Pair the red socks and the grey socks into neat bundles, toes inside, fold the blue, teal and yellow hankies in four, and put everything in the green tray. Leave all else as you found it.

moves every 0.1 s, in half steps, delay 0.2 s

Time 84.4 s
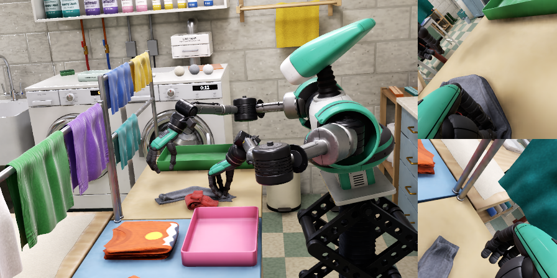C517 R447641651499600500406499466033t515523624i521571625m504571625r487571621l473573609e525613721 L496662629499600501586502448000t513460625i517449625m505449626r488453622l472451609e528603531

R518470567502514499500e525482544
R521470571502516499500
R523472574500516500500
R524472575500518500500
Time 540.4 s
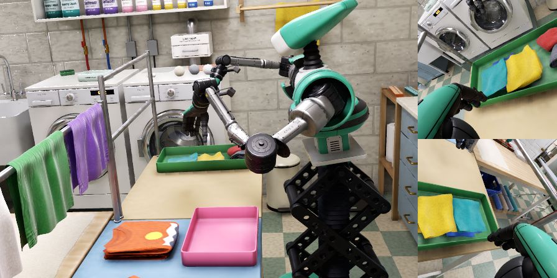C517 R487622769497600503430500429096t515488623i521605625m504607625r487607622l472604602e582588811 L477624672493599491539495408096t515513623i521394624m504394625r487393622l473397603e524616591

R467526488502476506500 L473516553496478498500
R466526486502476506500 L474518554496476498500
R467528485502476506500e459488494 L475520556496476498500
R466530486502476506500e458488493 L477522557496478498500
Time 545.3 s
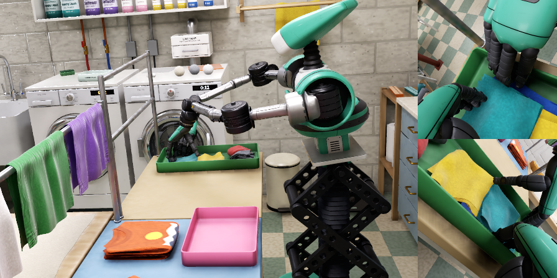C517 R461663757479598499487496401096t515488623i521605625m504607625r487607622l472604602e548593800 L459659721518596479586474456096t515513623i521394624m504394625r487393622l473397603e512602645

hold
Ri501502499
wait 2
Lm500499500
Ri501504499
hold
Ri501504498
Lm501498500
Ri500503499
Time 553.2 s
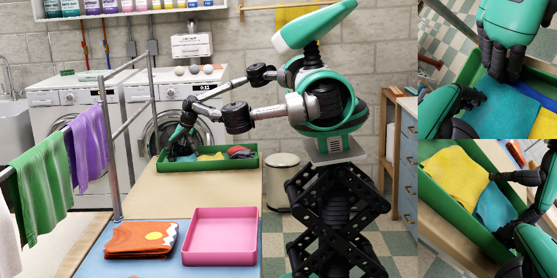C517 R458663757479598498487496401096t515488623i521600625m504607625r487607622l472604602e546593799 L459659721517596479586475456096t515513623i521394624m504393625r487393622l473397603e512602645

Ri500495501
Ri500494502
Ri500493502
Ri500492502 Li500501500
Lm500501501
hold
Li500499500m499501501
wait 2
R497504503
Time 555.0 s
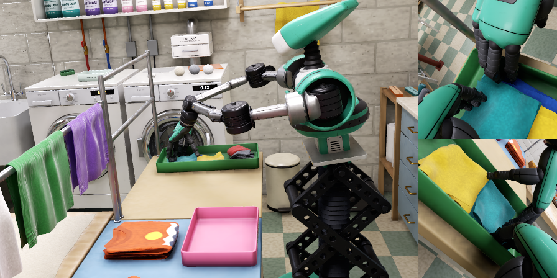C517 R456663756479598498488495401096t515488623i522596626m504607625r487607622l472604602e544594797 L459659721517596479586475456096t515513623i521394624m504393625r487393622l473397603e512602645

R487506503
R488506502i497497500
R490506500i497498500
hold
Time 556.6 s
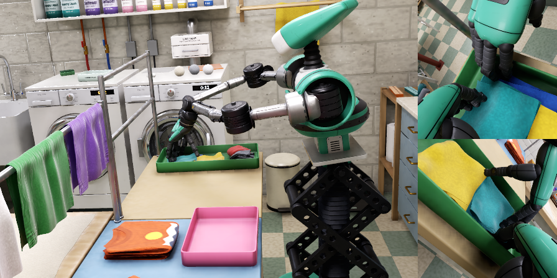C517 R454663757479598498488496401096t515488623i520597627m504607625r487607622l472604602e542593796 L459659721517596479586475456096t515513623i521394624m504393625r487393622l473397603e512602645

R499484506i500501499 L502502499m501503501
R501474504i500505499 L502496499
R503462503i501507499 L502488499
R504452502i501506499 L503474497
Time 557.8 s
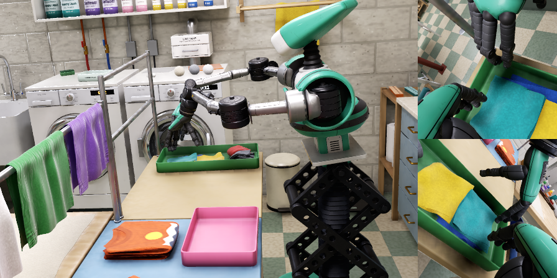C517 R458643760481598500482497402096t515488623i521606624m504607625r487607622l472604602e549585801 L460644716514597479585477452096t515513623i521394624m504394625r487393622l473397603e510594636

R524462514498516494500 L516460459504512505500
R528466516499516493500 L518464455504514505500
R530468515499518493500 L520466448504514505500
R531470516499520493500 L522468444505514503500
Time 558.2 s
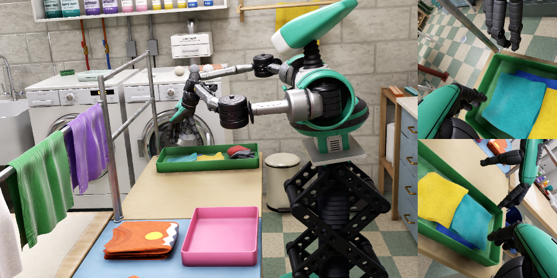C517 R463635764486599502470498405096t515488623i521606624m504607625r487607622l472604602e556583804 L463634708509598481581482444096t515513623i521394624m504394625r487393622l473397603e509592624

R532472518499522493500 L524468440505516503500e511492424
R532472518498524494500 L527470437505516503500
R534474517498524494500 L527472435505516503500
R534476517498524494500 L529474433507518502500
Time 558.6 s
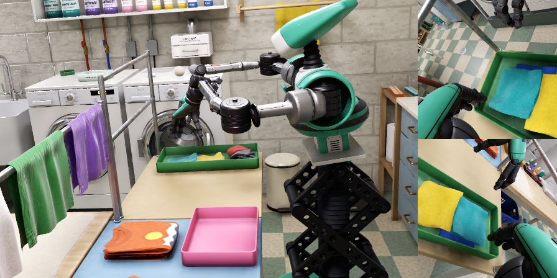C517 R469630767490599504457499410096t515488623i521606624m504607625r487607622l472604602e564583807 L468628697504599484575486436096t515513623i521394624m504394625r487393622l473397603e512591608

R534478517497526493500 L529478433508518504500
R534482517497526493500 L530482432508518504500
R534484517496524495500 L530488432505516503500
R533488515496524495500 L527490435504516502500
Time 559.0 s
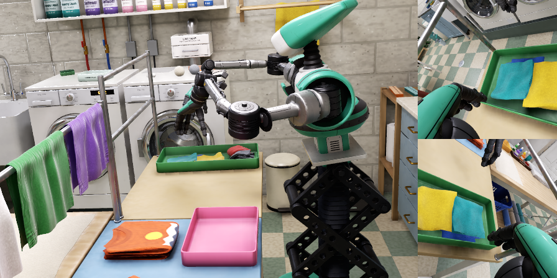C517 R476625770495600503441499419096t515488623i521606624m504607625r487607622l472604602e573585810 L473623684498599489567493426096t515513623i521394624m504394625r487393622l473397603e519593591

R530490515496522495500 L525492439506516501500e548500436
R527492512498520494500 L525494444506514501500
R523494510499518496500 L523498448506512501500
R516498507497514497500 L517500463503508500500
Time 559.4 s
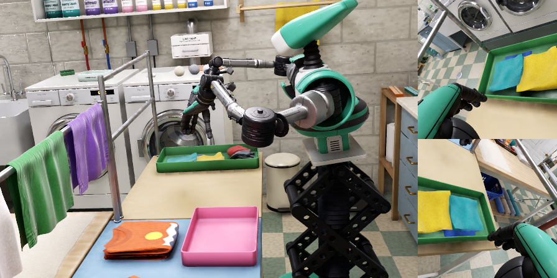C517 R483623774498600501429499430096t515488623i521606624m504607625r487607622l472604602e580587811 L479621671495600494559498419096t515513623i521394624m504394625r487393622l473397603e529593577

L506500482503504500500
R501500502
L498500501
hold
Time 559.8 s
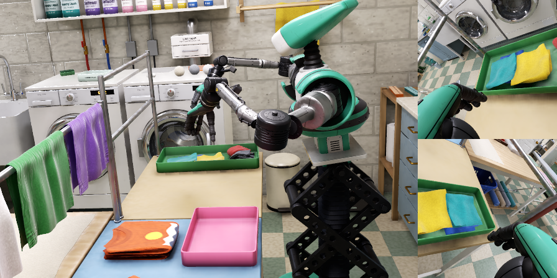C517 R486622775500600499423500436096t515488623i521606624m504607625r487607622l472604602e583588811 L482621665494600496554501416096t515513623i521394624m504394625r487393622l473397603e534594573

hold
R495502497501496502500 L495502509497498500500
R488506492503490503500 L491504520497496500500
R482508491504486502500 L485506530497494500500
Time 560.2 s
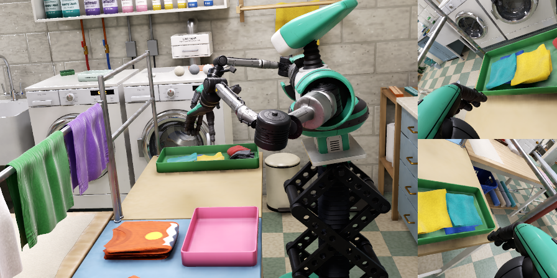C517 R486622775500600500423500436096t515488623i521606624m504607625r487607622l472604602e583588811 L482621665494600496555500416096t515513623i521394624m504394625r487393622l473397603e533594574

R480510491504484502500 L482508532497492500500
R477510488503484503500 L482508535496492498500
R479512486504482505500 L480508536494492499500
R477514485504480505500 L480510539494490499500
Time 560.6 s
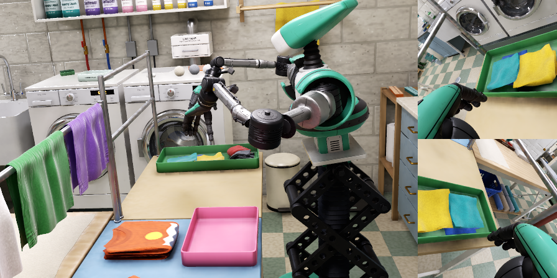C517 R482624773498600502430500428096t515488623i521606624m504607625r487607622l472604602e577586811 L479623671495600494558498419096t515513623i521394624m504394625r487393622l473397603e527594580

R476516486504480505500 L480512542494490499500
R473520486504480505500 L479514545496488498500
R473522486504480505500 L478516546496488498500
R473522486505480506500e468490492 L476518547494488499500
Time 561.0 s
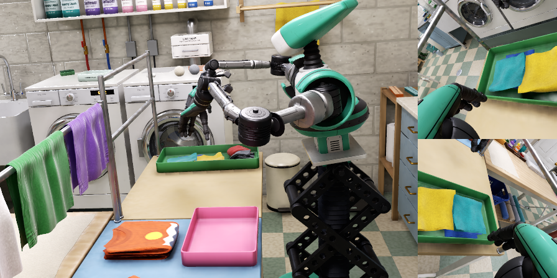C517 R477627770495600504441500419096t515488623i521606624m504607625r487607622l472604602e571585809 L474625679497599489564493423096t515513623i521394624m504394625r487393622l473397603e520594590

R475522484505480506500e465490492 L478518549494488499500
R475522484503480507500e467492491 L479518550494488499500e475494556
R475528484502480506500 L480522549494488499500e478496556
R472526484502480506500 L479518550494488499500
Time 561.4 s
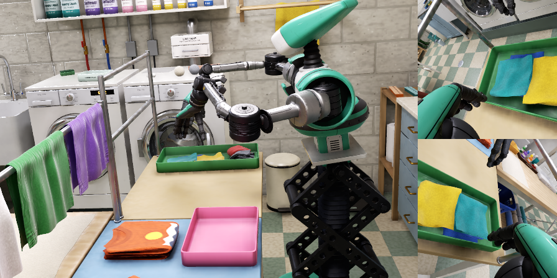C517 R471632767491599506454501411096t515488623i521606624m504607625r487607622l472604602e564583807 L470629689500599485570490429096t515513623i521394624m504394625r487393622l473397603e514594601

R475530484504482505500 L482522551496488498500
R475532484505482506500 L482524551495486497500
R473532483503480507500 L480524552495486497500
R473534483503480507500 L481524553495486497500
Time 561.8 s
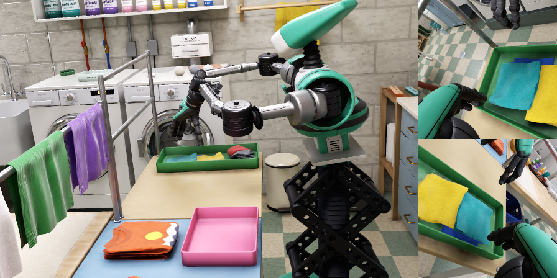C517 R465638764486599507466502406096t515488623i521606624m504607625r487607622l472604602e557583805 L465633699503598482576486436096t515513623i521394624m504394625r487393622l473397603e510593615

R476536483503482507500 L483524555493486498500
R480536485502484506500 L486526552493486498500
R484536490501486504500 L486526550496488498500
R488536494503492503500 L487528541496488498500
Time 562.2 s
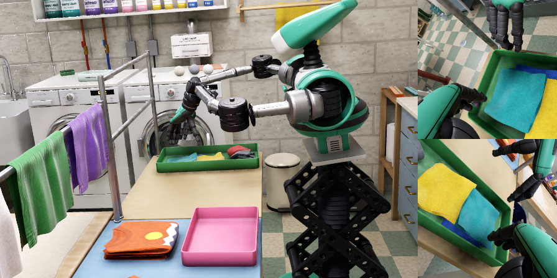C517 R459646759480598507481503402096t515488623i521606624m504607625r487607622l472604602e550586801 L461639711509597477582479447096t515513623i521394624m504394625r487393622l473397603e509594631

R493536495501496502500 L488528536496490498500
R497536497e491506495 L490528529497492497500
R500534500500498500500 L493528523499494498500
R500530500 L495530517499496498500
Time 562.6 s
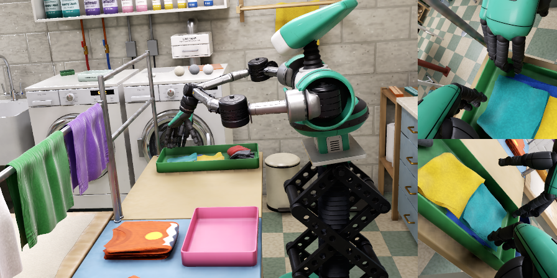C517 R457653758479597506485503401096t515488623i521606624m504607625r487607622l472604602e547588800 L459645718513596475585476453096t515513623i521394624m504394625r487393622l473397603e511595643

R502530499 L494532512
R500526500 L496532508499498498500
R500522500 L497528505
R500512500 L500516503
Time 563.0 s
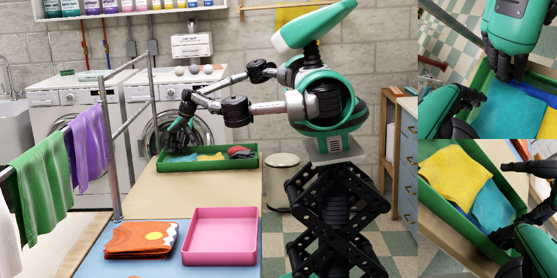C517 R457660758479597506486503401096t515488623i521606624m504607625r487607622l472604602e546590799 L457651721515595474586474455096t515513623i521394624m504394625r487393622l473397603e513598649

L500506500
hold
hold
hold
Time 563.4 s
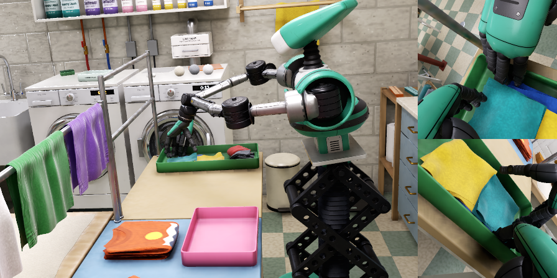C517 R457662758478597506486503401096t515488623i521606624m504607625r487607622l472604602e545591799 L457654722516595474586474456096t515513623i521394624m504394625r487393622l473397603e513599650

Ri499500500
L501498502
L500498503
hold
L500498500
Ri501499500
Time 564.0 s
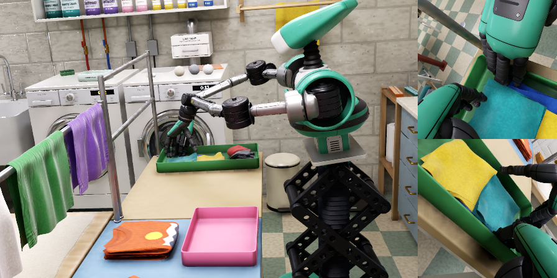C517 R457662758479597506486503401096t515488623i520606624m504607625r487607622l472604602e545591799 L457654722515595474586474456096t515513623i521394624m504394625r487393622l473397603e513599650

hold
hold
R500500497
R501500494
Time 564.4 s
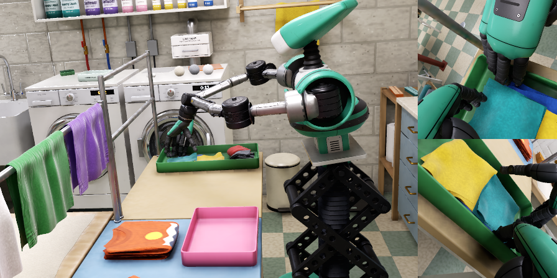C517 R457662759479597506486503401096t515488623i521605624m504607625r487607622l472604602e545591799 L457654722515595474586474456096t515513623i521394624m504394625r487393622l473397603e513599650

R499500493
R499500493
R499500493i500501500
R499500493
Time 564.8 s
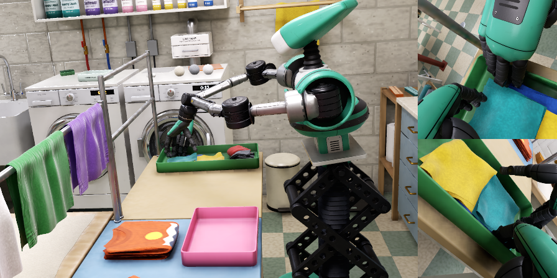C517 R457662758479597506486503401096t515488623i521605624m504607625r487607622l472604602e545591798 L457654722515595474586474456096t515513623i521394624m504394625r487393622l473397603e513599650

R499500493i500501499
R499500493
R502500493i501500500
R501500494i500499501
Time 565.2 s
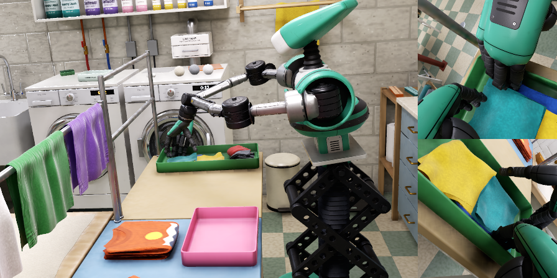C517 R457662756479597506486503401096t515488623i521605624m504607625r487607622l472604602e545591798 L457654722515595474586474456096t515513623i521394624m504394625r487393622l473397603e513599650

R501500494i500496501
Ri500495501
Ri500496501
Ri500496501
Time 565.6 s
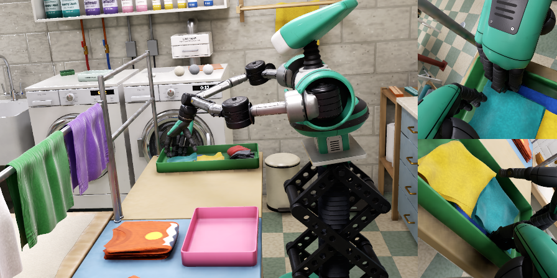C517 R457662755478597506486503401096t515488623i521602625m504607625r487607622l472604602e545591798 L457654722515595474586474456096t515513623i521394624m504394625r487393622l473397603e513599650

Ri500495501
Ri500495501
Ri501495502
Ri501494502
R500500503i501493502
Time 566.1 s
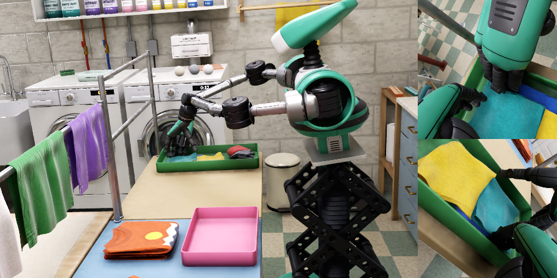C517 R457662755478597506486503401096t515488623i520600625m504607625r487607622l472604602e545591798 L457654722515595474586474456096t515513623i521394624m504394625r487393622l473397603e513599650

R502496506
R505492509i500495501
R509488511i500497500
R512488511i500504499
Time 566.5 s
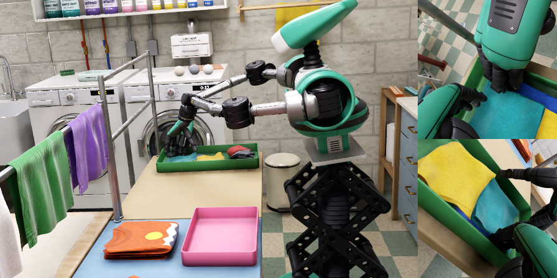C517 R458661756479597506486503401096t515488623i521595627m504607625r487607622l472604602e545590799 L457654722515595474586474456096t515513623i521394624m504394625r487393622l473397603e513599650

R516492510i500511498
R515500509i500511497 L500500497
R511508504i500507498
R506512501
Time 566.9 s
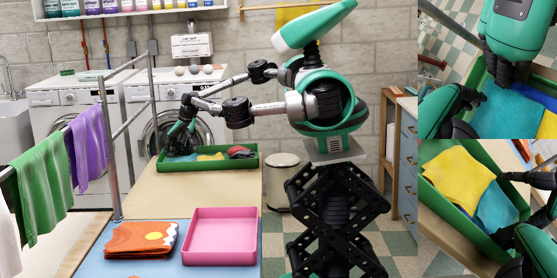C517 R460660758478597506486503401096t515488623i521601626m504607625r487607622l472604602e548590801 L457654722515595474586474456096t515513623i521394624m504394625r487393622l473397603e513599650

R502512499
R500508500 L500498497
Le497492497
R500502497e496494498
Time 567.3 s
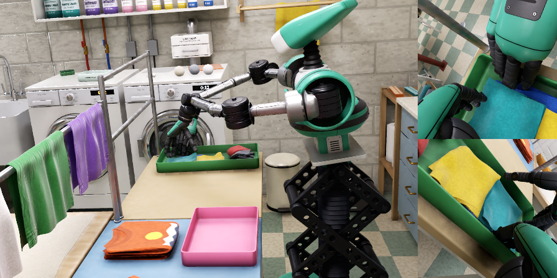C517 R461662758478597506486503401096t515488623i521606624m504607625r487607622l472604602e549591801 L457654722515595474586474456096t515513623i521394624m504394625r487393622l473397603e513599649

R499502496
R499502493
R499502493 L499500498
R501502492
